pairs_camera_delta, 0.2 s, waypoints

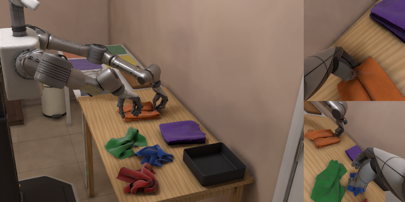R -108 58 1625, -4 89 45, 83 -22 52, 39, tips 14 23 134, 25 78 135, 7 78 135, -12 79 131. L 22 51 2034, -40 86 32, -89 -27 -38, 0, tips 18 -45 133, 26 -61 136, 6 -59 134, -11 -55 131. Base. Camera 1747, 4 -90 -44

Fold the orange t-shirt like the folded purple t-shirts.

R: position x=+0 y=+1 z=+0 grip=-1 thumb thumb_x=+0 thumb_y=+0 thumb_z=+0 index index_x=+0 index_y=-2 index_z=+0 middle middle_x=+0 middle_y=-2 middle_z=+0 ring ring_x=+0 ring_y=+0 ring_z=+0 | L: position x=+2 y=+0 z=+0 rotation rx=+0.1 ry=+0.2 rz=-0.5 thumb thumb_x=+0 thumb_y=-1 thumb_z=-1 index index_x=-1 index_y=+3 index_z=-1 middle middle_x=+0 middle_y=-1 middle_z=+0 ring ring_x=+0 ring_y=-6 ring_z=+0 | base forward=+0 left=+0 turn_left=+0.0
